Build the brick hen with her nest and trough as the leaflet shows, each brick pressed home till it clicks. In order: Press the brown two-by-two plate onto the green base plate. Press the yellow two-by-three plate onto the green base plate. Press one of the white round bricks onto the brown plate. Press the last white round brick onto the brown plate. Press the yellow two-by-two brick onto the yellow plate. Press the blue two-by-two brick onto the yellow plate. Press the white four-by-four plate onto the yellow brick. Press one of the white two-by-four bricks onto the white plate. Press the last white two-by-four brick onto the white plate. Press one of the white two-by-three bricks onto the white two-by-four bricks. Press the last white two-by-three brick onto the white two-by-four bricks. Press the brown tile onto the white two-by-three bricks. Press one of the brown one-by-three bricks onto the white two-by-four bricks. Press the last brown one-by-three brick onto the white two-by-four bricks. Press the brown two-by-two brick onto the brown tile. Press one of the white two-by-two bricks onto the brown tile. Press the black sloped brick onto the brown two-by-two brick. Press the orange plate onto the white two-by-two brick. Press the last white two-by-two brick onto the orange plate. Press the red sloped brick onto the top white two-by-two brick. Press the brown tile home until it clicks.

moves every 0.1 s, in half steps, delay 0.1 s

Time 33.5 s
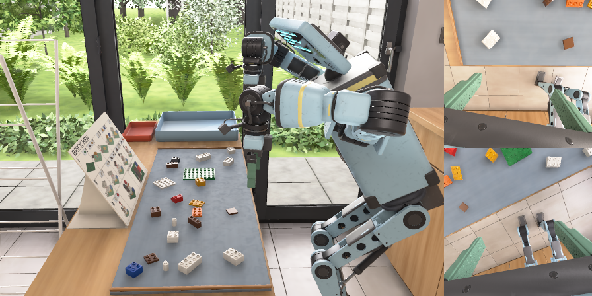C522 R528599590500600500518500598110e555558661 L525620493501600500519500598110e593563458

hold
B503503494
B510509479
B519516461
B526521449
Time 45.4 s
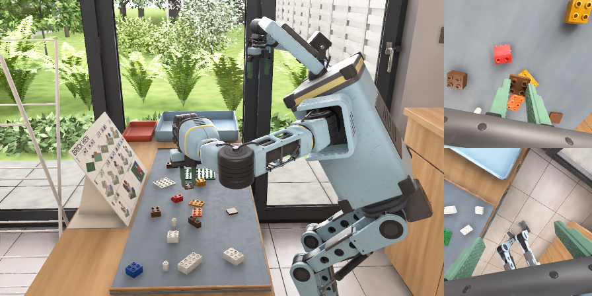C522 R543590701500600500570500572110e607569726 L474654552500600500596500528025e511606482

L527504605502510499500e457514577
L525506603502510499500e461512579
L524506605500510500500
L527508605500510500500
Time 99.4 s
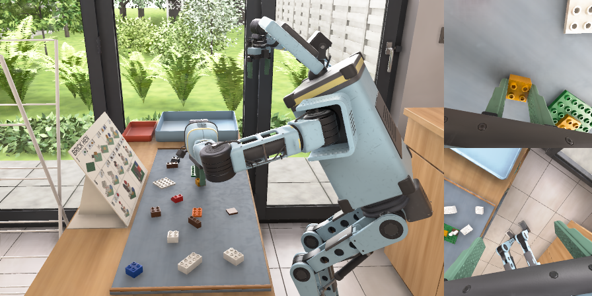C522 R543590701500600500570500572110e607569726 L481669585500600500457500590031e499616510

L502460524500510500500
L507472549500518500500
L510484569500524500500e484490565
L512490581498528501500e485490577
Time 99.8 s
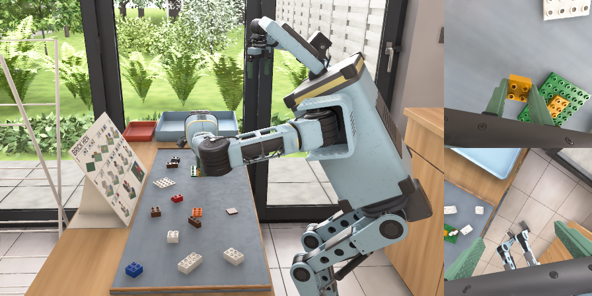C522 R543590701500600500570500572110e607569726 L482661593500600500466500594031e497613515

L513498585500530500500e490496583
L512504584500530500500e495500579
L509512568501524502500
L507514546501516502500
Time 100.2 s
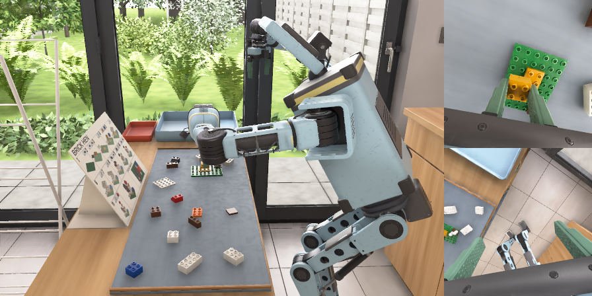C522 R543590701500600500570500572110e607569726 L485661610500600499487501599031e495612532

L504510520
L502504506
hold
hold
hold
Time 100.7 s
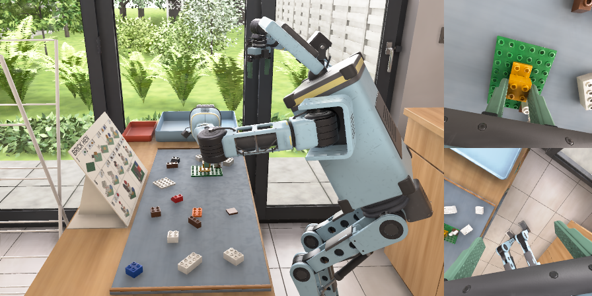C522 R543590701500600500570500572110e607569726 L486663615500600500492500600031e495613538

L500502500
L498504501499502498500
L498508501
L500508500
L502508499
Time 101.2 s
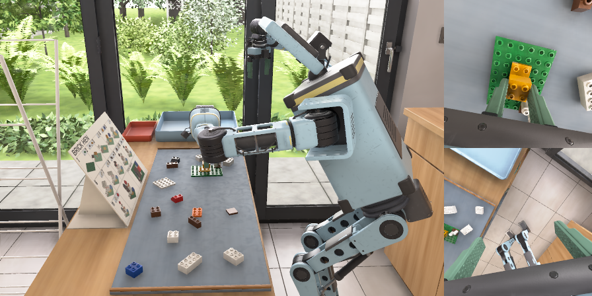C522 R543590701500600500570500572110e607569726 L485664615501600499493501600031e495613539

L499508498
L499508498
L500508500
L500512500
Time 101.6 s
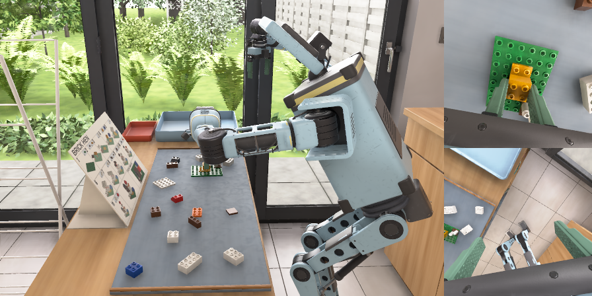C522 R543589701500600500570500572110e607569726 L485665615501600500493500600031e495614538

L500516500
L500516500
L500516500
hold
hold
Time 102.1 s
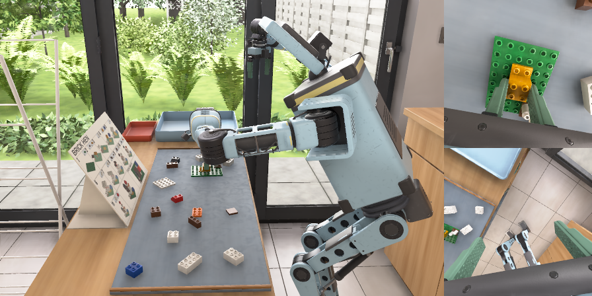C522 R543589701500600500570500572110e607569726 L485666615500600500493500600031e495614538

hold
L500508500
L500502500500500500510
L500500500500500500508
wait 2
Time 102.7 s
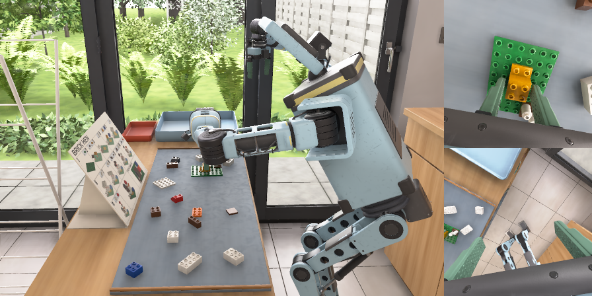C522 R543590701500600500570500572110e607570726 L485666615501600500493500600040e495615538

hold
hold
L500476500
L499452496
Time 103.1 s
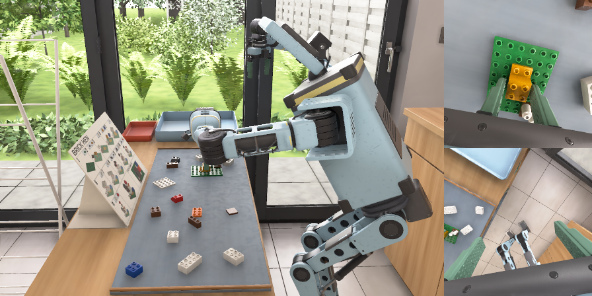C522 R543590701500600500570500572110e607569726 L486665615501600499493501600039e495615538

L492450475500502500500
L487464446502506499504e495476450
L481474420502510499500
L475480404500512500500
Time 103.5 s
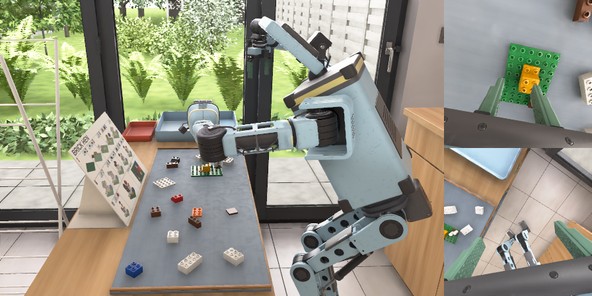C522 R543590701500600500570500572110e607569726 L483656607501600500496500600043e494610533

L475486397500514500500
L475488397500514500500
L475492397499512498500
L473494395499512498500e527486413
